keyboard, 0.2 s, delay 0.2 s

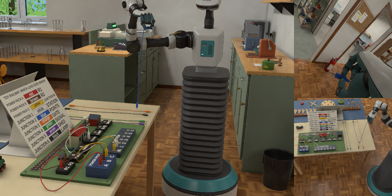R 18 147 2042, 27 92 -29, 60 -40 -69, 1, tips 19 35 106, 20 56 107, 6 45 63, -10 43 56, -22 42 51. Base. Camera 1416, 1 26 96, 100 -2 0

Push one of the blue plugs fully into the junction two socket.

> x1
